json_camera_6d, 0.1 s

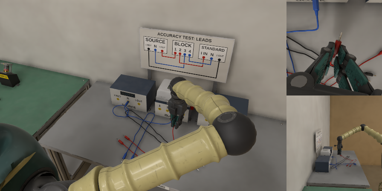R 171 140 1236, 4 79 61, 78 36 -51, 11. Base. Camera 975, -4 -79 -61
{"arm": {"position": [0.171, 0.140, 1.236], "rotation": [0.621, -0.495, 0.608, 0.783, 0.356, -0.509], "gripper": 0.011}, "base": [0.000, 0.000, 0.000]}

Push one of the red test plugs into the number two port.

{"arm": {"position": [0.126, 0.133, 1.262], "rotation": [0.471, -0.551, 0.689, 0.882, 0.269, -0.387], "gripper": 0.000}, "base": [0.000, 0.000, 0.000]}
